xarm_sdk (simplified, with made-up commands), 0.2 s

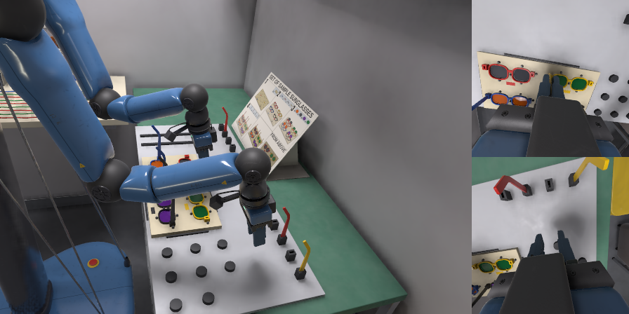R 546 -376 911, 21 1 -98, -1 -100 -1, 30. L 480 -82 931, 20 -1 -98, -1 -100 0, 7. Base. Camera 253 -875 1503, 32 78 -54, 95 -30 13
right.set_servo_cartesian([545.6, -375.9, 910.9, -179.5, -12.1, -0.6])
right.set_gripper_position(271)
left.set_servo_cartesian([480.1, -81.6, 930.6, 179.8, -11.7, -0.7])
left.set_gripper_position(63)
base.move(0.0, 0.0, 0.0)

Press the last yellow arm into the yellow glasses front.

right.set_servo_cartesian([580.4, -413.3, 908.8, -179.9, -12.4, 0.0])
left.set_servo_cartesian([480.3, -81.4, 930.6, 179.8, -11.7, -0.7])
left.set_gripper_position(0)
base.move(0.1, 0.0, 0.0)
